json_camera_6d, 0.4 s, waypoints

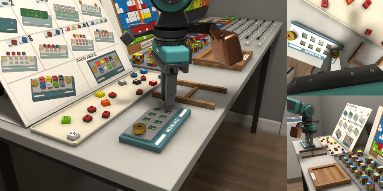R 53 4 623, 0 92 40, -20 -39 90, 24. Camera 293, -1 -92 -40
{"arm": {"position": [0.053, 0.004, 0.623], "rotation": [-0.979, 0.084, -0.184, -0.202, -0.391, 0.898], "gripper": 0.024}}

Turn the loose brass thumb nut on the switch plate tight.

{"arm": {"position": [0.053, 0.005, 0.623], "rotation": [-0.980, 0.085, -0.182, -0.201, -0.390, 0.898], "gripper": 0.039}}
